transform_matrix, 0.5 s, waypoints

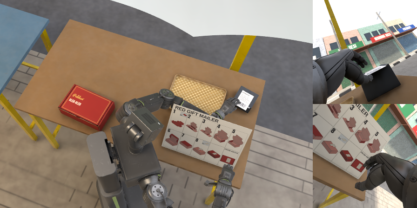R 448 -202 945, 15 15 -98, 69 69 21, 50, tips 13 8 105, 17 71 105, 4 71 105, -11 71 102, -22 70 93. L 716 148 890, 85 18 -50, -43 -33 -84, 31, tips 13 -18 104, 18 -62 105, 4 -62 105, -11 -62 102, -23 -63 92. Base. Camera -72 -463 2533, 18 42 -89, 94 -33 4
right matrix: -0.704 0.695 0.148 0.448 0.710 0.688 0.148 -0.202 0.001 0.210 -0.978 0.945; gripper: 0.050; thumb: 0.013 0.008 0.105; index: 0.017 0.071 0.105; middle: 0.004 0.071 0.105; ring: -0.011 0.071 0.102; little: -0.022 0.070 0.093
left matrix: 0.314 -0.429 0.847 0.716 -0.927 -0.332 0.175 0.148 0.206 -0.840 -0.502 0.890; gripper: 0.031; thumb: 0.013 -0.018 0.104; index: 0.018 -0.062 0.105; middle: 0.004 -0.062 0.105; ring: -0.011 -0.062 0.102; little: -0.023 -0.063 0.092
base: 0.000 0.000 0.000

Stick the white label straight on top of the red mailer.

right matrix: -0.704 0.694 0.149 0.449 0.710 0.689 0.148 -0.203 0.000 0.210 -0.978 0.945; little: -0.023 0.073 0.092
left matrix: 0.312 -0.428 0.848 0.747 -0.927 -0.331 0.174 0.144 0.206 -0.841 -0.500 0.882; gripper: 0.030; index: 0.018 -0.061 0.106; middle: 0.004 -0.060 0.105; ring: -0.011 -0.061 0.102
